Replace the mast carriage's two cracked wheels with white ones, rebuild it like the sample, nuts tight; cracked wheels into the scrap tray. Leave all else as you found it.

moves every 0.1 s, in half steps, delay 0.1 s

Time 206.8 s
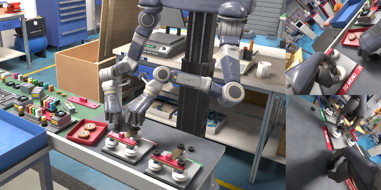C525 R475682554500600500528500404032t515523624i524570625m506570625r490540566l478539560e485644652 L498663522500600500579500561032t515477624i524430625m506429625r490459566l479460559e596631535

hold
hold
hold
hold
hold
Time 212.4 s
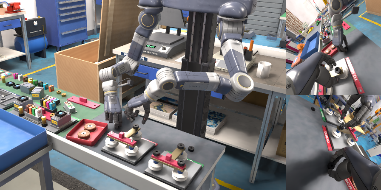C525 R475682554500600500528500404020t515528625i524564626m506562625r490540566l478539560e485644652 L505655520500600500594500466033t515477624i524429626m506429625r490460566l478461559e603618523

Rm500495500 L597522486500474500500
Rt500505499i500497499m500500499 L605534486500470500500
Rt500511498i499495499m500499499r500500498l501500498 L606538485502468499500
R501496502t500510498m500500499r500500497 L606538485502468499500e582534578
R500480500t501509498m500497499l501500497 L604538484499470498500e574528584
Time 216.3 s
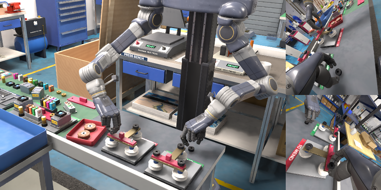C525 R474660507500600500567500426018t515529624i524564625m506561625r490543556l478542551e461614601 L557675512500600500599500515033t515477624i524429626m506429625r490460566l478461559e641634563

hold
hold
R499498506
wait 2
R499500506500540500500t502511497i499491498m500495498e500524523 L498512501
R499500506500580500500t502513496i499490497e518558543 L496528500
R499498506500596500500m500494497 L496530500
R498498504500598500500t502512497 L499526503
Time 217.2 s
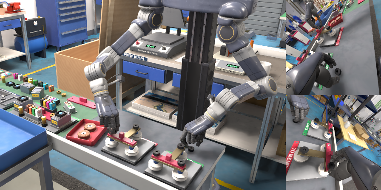C525 R474660507500600500535500406017t514530624i524564626m506562625r490543556l478542551e463623608 L557679511500600500599500515033t515477624i524429626m506429625r490460566l478461559e640635564

R498498504498572501500 L501520502
R499496503498532501500
hold
hold
hold
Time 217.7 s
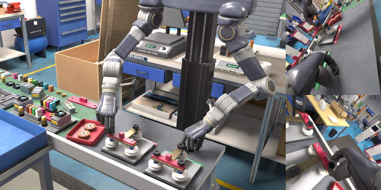C525 R474660507500600500494500400017t514530624i524563625m506561625r490543556l478542551e466626609 L557683511500600500599500515033t515477624i524429626m506429625r490460566l478461559e640635564

hold
L500498504
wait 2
Rm500495498 L499498503
Rt501506499i499496499m500498500
Rt500499500i500501500m500501500
Rt500498500i500502500m500502500 L499498503
Rt500497500i500503500m500503500
Rt500496500i500503500m500504500
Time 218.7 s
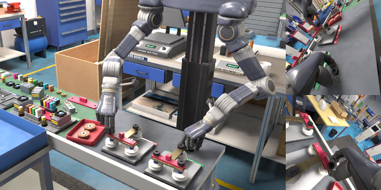C525 R474660507500600500494500400022t514528624i524566626m506563625r490543556l478542551e466626609 L557683511500600500599500515033t515477624i524429626m506429625r490460566l478461559e640635565

Rt500495500i500505500m500507500r500498502l500499502
Rr500499504l500499503
Ri499503500m500504500r500498507l501498505
Rt501499500l501499503
Rm500501500r500499503
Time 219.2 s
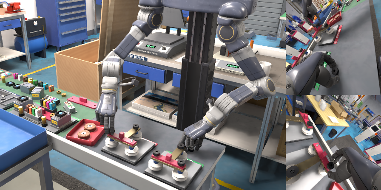C525 R474660507500600500494500400033t514523624i524571626m506570625r490541562l478540556e466626609 L557683511500600500599500515033t515477624i524429626m506429625r490460566l478461559e640635565

R490502495r500500502l501499503
R477506482r500500502
R497504481
R539502490r500500502l500500502
R551500513
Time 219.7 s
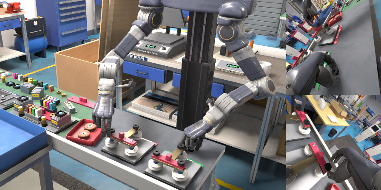C525 R473661504500600500494500400038t510518624i523571626m506571625r490541565l479539559e466624606 L556683511500600500599500515033t515477624i524429626m506429625r490460566l478461559e640635564

R540498537t505505500r500499501
R492498540t503505500
R447500524t501502500
R440500495
R468498464t500499500
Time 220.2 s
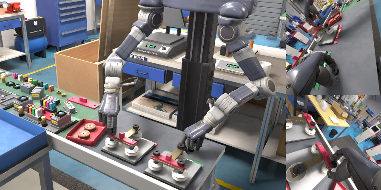C525 R472661509500600500494500400034t515524624i524574626m506572625r490540566l479539560e466627611 L557683511500600500599500515033t515477624i524429626m506429625r490460566l478461559e640635565

R504496465i500498500
R528496492
R535498504
R539498494
R529498479t504503500
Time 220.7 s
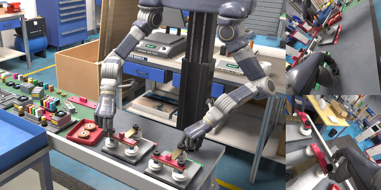C525 R474660505500600500494500400037t511519625i524570626m506571625r490540566l479539560e467625606 L556682511500600500599500515033t515477624i524429626m506429625r490460566l478461559e640635565

R514498465t505507499
R494498464t503511499
R473498472t500514498
R460498492t496511498
R456500513t494506499e483494511
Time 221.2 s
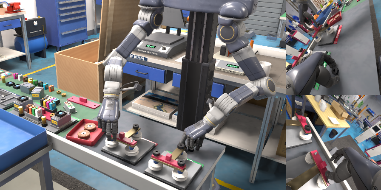C525 R475660497500600500494500400030t521526624i524570626m506571625r490540566l479539560e468621600 L557683511500600500599500515033t515477624i524429626m506429625r490460566l478461559e640635564

R469500529t494501500
R488500541t495497501
R509500537t497495501
R527500528t499493501
R537498510t501492501
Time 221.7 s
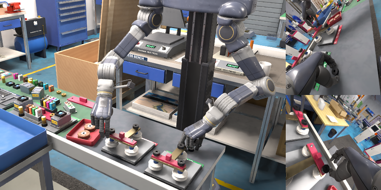C525 R472660505499600500494500400028t510528623i524570626m506571625r490540566l479539560e466625607 L556682511500600500599500515033t515477624i524429626m506429625r490460566l478461559e640635565

R540498492t504493501
R532498475t507497501
R515498464t509503501
R495498465t508510500
R473500472t503513500
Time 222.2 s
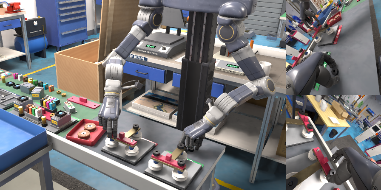C525 R478660500500600500494500400044t518512625i524570626m506571625r490540566l479539560e468622601 L557682512500600500599500515033t515477624i524429626m506429625r490460566l478461559e640635564

R460500490t498514499
R456498509t494511499
R464498530t492505499
R483502544500500500500t490498500
R516504537t492493501
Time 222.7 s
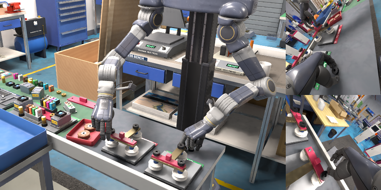C525 R469660502500600500494500400021t517534622i524570626m506571625r490540566l479539560e466623605 L556683511500600500599500515033t515477624i524429626m506429625r490460566l478461559e640635564

R552502519t495490502e506510506
R557500519t499489502
R544500536t508492502
R497500537t510498501
R447500524t505500500
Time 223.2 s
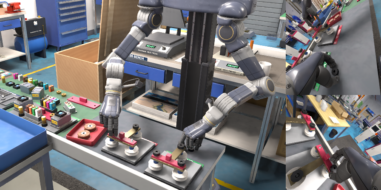C525 R478661509500600500494500400036t512521625i524570626m506573626r490540566l479539560e467628611 L557683511500600500599500515033t515477624i524429626m506429625r490460566l478461559e640635565

R439500496t503502500
R465500467
R510498463
R550498478
R551498494
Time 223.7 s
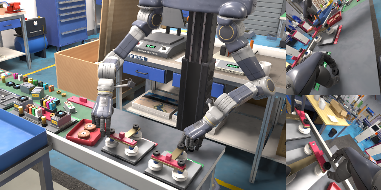C525 R472661504500600500494500400035t513521625i524571626m506571625r490540566l479539560e467625606 L556683511500600500599500515033t515477624i524429626m506429625r490460566l478461559e640635564

R533498500
Rt505508499
Rt503506499
Rt502506499
R502498515
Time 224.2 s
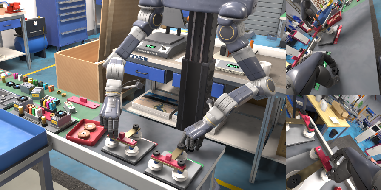C525 R478661504500600500494500400034t517522625i524571626m506571625r490540566l479539560e468626606 L557683511500600500599500515033t515477624i524429626m506429625r490460566l478461559e640635564

R507498541t500505499e493514530
R484498543t499501500
R445498525t498498500
R440500495
R466500469
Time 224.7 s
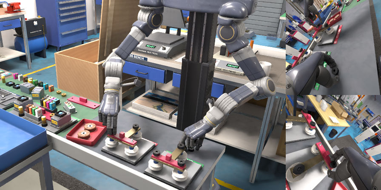C525 R472661510500600500494500400033t516525624i525574626m506572625r490540566l479539560e465627611 L557682511500600500599500515033t515477624i524429626m506429625r490460566l478461559e640635565

R513498464t500499500i499498499
R551498480
R554498511
R541498538
R492500540t504504500
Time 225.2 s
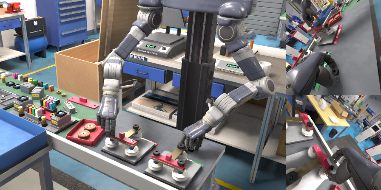C525 R478661506500600500494500400034t514521624i523570625m506571625r490540566l479539560e468628609 L556683511500600500599500515033t515477624i524429626m506429625r490460566l478461559e640635565

R446500522t501501500e482498523
R439500496
R466500469i500498500
R513498464
R551498480t499500500
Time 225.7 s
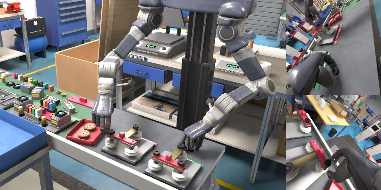C525 R470661505500600500494500400033t516523624i524571625m506571625r490540566l479539560e466624607 L556683511500600500599500515033t515477624i524429626m506429625r490460566l478461559e640635564

R554498511
R541498538t506504500
R491498539t504504500
R444500523t501501500
R439502496e480482498
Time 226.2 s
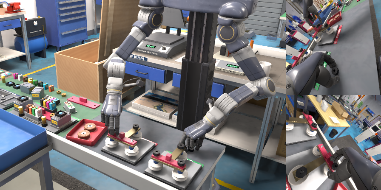C525 R476660510500600500494500400035t516523624i524571625m506574626r490540566l479539560e467628612 L557682511500600500599500515033t515477624i524429626m506429625r490460566l478461559e640635565

R466500469
R513498464
R551498480
R554498511
R541498538t506504500
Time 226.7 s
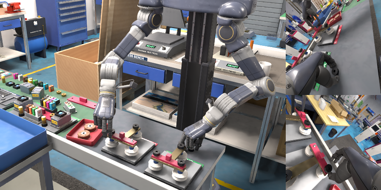C525 R475661504500600500494500400038t509518624i524571625m506571625r490540566l479539560e467626607 L556683511500600500599500515033t515477624i524429626m506429625r490460566l478461559e640635564

R492498540t504504500
R444500523t501501500
R439500496
R464500468m500496500
R511498465m500499500
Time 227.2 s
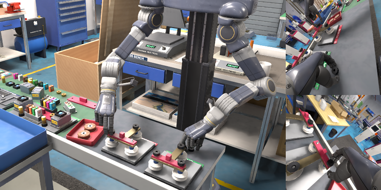C525 R470661508500600500494500400033t516523624i524572626m506571625r490540566l479539560e466626609 L557683511500600500599500515033t515477624i524429626m506429625r490460566l478461559e640635564

R551498480e508490476
R554498511
R542498537
R502498541t510504500
R447498524t502501500
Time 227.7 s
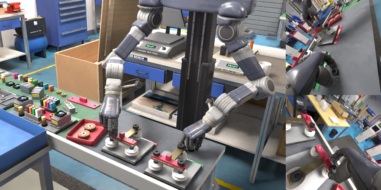C525 R478661509500600500494500400035t515523624i524571625m506573626r490540566l479539560e467628611 L557682511500600500599500515033t515477624i524429626m506429625r490460566l478461559e640635565

R439500496
R464500468m500496499
R508500464t499500500
R549498481
R554498511
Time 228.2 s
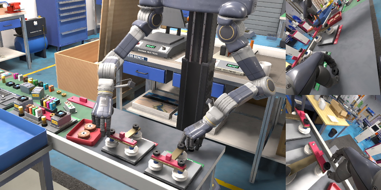C525 R473661504500600500493500400035t509521624i524571625m506570625r490540566l479539560e467625606 L556683511500600500599500515033t515477624i524429626m506429625r490460566l478461559e640635564

R542498537t507503500e503520527
R501496539t510503500
R448498526t502501500
R448500504
R488502489
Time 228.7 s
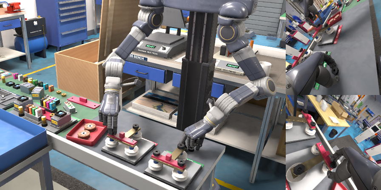C525 R474660510500600500495500400035t516523624i526573626m507573626r490540566l479539560e466627611 L557683511500600500599500515033t515477624i524429626m506429625r490460566l478461559e640635565

R509500487
R513498494i499499500
hold
hold
R499500503i500499500
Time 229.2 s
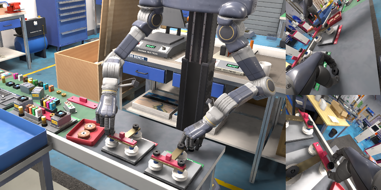C525 R474661507500600500494500400033t515523624i523571625m507570625r490540566l479539560e466626609 L557683511500600500599500515033t515477624i524429626m506429625r490460566l478461559e640635565

Rt500504500i500495500m500495500
hold
Rt500504500i500495500
Rt499504500i500494500m500495500
Rt499504500i500499500m500495500
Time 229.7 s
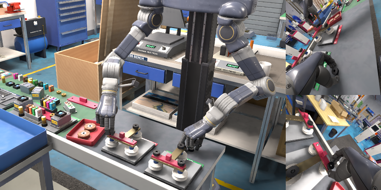C525 R474661507500600500494500400024t516527624i524566626m507566625r490540566l479539560e466626609 L557683511500600500599500515033t515477624i524429626m506429625r490460566l478461559e640635564

Rm500495500
Rt500499500m500495500
Rt501506499i500493499m500497499
Rt502517495i499488497m499493496r500501498l500500498
Rt502526491i498484495m499489494r500500497l501500497
R501498502500516500500t502522492i498487495m499491495
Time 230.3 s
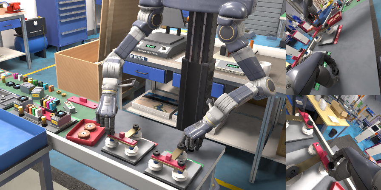C525 R474661507500600500494500400018t515530624i524564626m506561625r490540565l479539559e466626609 L557683511500600500599500515033t515477624i524429626m506429625r490460566l478461559e640635565

R501500502500542500500t502519494i498488496m500493497r500500497l501501497
R503500501500556500500r500500497
R501498502500560500500l500500498
R501498502500562500500t507521493i498489497m499491496r500500497l500500498e519496474
R499498503500562500500t510524491i498488496m499488495l500500498
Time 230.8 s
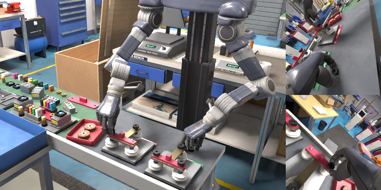C525 R474661507500600500453500412016t509531623i524562625m507562625r490540561l479540555e471628605 L557683511500600500599500515033t515477624i524429626m506429625r490460566l478461559e640635564

R499498503498546501500t512526490i497488496m499487494r500501497l500501498
R499498503498522501500t513526490l500501498
Rt515526490m499486494l500501498
Rr500501499
Rt515525491m499487494
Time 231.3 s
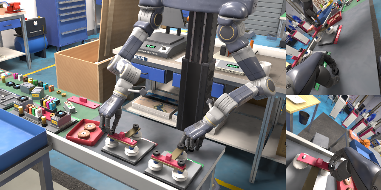C525 R474661507500600500431500427015t507532623i524561625m507562625r490541557l478541552e474627602 L557683511500600500599500515033t515477624i524429626m506429625r490460566l478461559e640635565

R498498501500514500500t508512497i499495498m499493497
R498498501500534500500t500499500i500501500m501500500r500499500l500500501
R499498503500544500500t500498500i500502500m500502500
R501498502500548500500t501497500i500504500m500503500
R502498503500536500500t502497500i500504500m500504500
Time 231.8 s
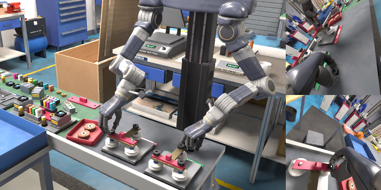C525 R474661507500600500413500451019t505529623i524563625m507564625r491541557l478541552e478625596 L557683511500600500599500515033t515477624i524429626m506429625r490460566l478461559e640635564

Rt505493501i500507500m500506500r500500502l500500502
Rt508493501m500506500r500501505l500500503
Rt507496501r500500505l501498505
Rt505500500m500501500l500499503 Li500501500
R499488503t502498500i499503500m500503500r499500502 Lt500496500i500506500m500505500
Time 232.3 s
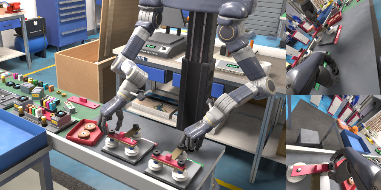C525 R474661507500600500410500456033t514523624i524570625m507570625r491540562l478540557e479625595 L557683511500600500599500515032t515477624i524430626m506429625r490460566l478461559e640635565

R499470503t501498500r499500502l500500502
R496460509500496500500 Li500506500
R492458521500490500500r500500502e478494509 Lt500497500i500506500m500505500
R483462541500474500500r500500502l501500501 Lt500497500i500506500m500505500
R472468565502456499500 Lt500499500i500501499
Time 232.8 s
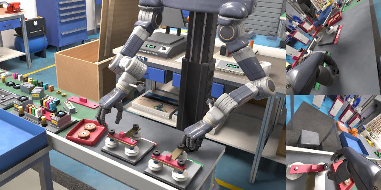C525 R472651513500600500417500444037t514521624i523573625m507573625r490541565l479540559e474625598 L557683511500600500599500515021t515473624i524438626m506437625r490460566l478461559e640635565

R465476579502442499500 Lt500501500m500505500
R464480582500434500500l500499501 Lt500496499i499504499m500501499
R467484582500432500500e474528601 Lt501490498i499507499m500503499r500500498l501500498
R468486581500432500500e480520595 Lt501487497i499508499m500503498r500500497
R470488576500436500500 Ll501499497
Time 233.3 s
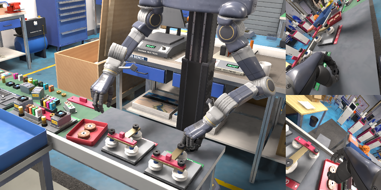C525 R463646533500600500460500408037t514521624i523573625m507573625r490540566l478539560e466633625 L557682511500600500599500515019t515473624i524439626m506438625r490460565l479461558e640635564

R472492567500446500500 Lm500504498r500500497l501500497
R476496555500460500500 L501488502500498500500r500500497
R483502544502472499500 L500472500i499507498l500500498
R489504528502484499500 L492454498500496500500r500500497l500500498
L479440497500490500500t501488497l500500498
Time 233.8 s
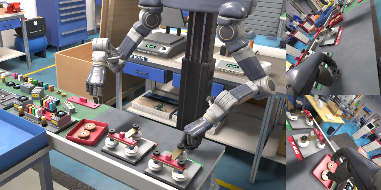C525 R457646547500600499493499400037t514521624i523573625m507573625r490540566l478539560e467636638 L555675511500600500598500518019t515473624i524439626m507438625r490460560l479461554e640634563

L464438492500478500500m499505498r500499497l500499498
R501500502 L447444486500466500500t502487497i498508497l500499498
L428454484500454500500t502486496i498509497m499506498r500499498
L415464478500440500500t502485496l500499499
L408472478500430500500r499499499l500499499e414506443
